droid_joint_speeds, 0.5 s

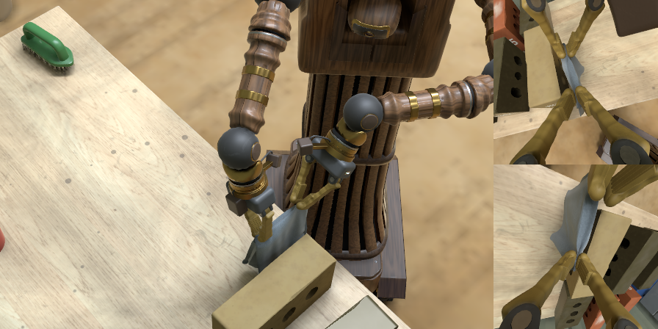R joints 126 -5 -15 66 -144 54 -159, 636 -232 165, 21 21 -95, 67 68 30, 2. L joints 89 2 93 77 -114 -56 33, 568 -159 173, 45 -49 -74, -74 -67 0, 2. Torso joints 456. Camera 1375 -229 1422, -58 -2 -82, -5 100 1

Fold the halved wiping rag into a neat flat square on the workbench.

[0.11, 0.09, 0.01, 0.30, 0.01, -0.15, -0.19, 1.00, -0.01, -0.11, -0.06, 0.05, -0.11, -0.02, 0.20, 0.96, 0.000]
